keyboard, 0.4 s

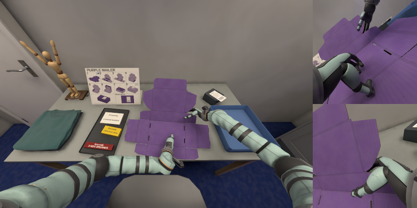R 192 565 421, -88 47 4, 23 35 91, 66, tips 13 0 105, 17 78 105, 4 79 105. L 98 673 274, 21 91 37, -9 39 -91, 27, tips 13 -12 91, 13 -67 91, 5 -36 63. Base. Head 0 45. Camera 685, 0 74 67, 100 0 0

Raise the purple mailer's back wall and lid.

R> a7 r22 s32 i5 q4 x1 L> s1 k1 z8 thumb 1 0 1
